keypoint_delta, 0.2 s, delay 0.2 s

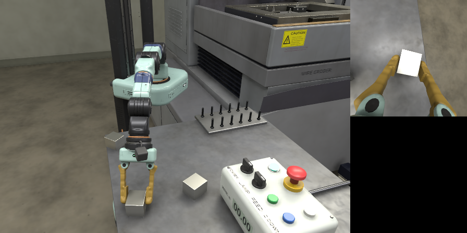R -99 489 468, -3 84 -54, -100 -1 5, 43. Camera 520, 0 49 87, 100 1 0

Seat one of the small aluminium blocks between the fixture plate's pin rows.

R500487500491499501511499500
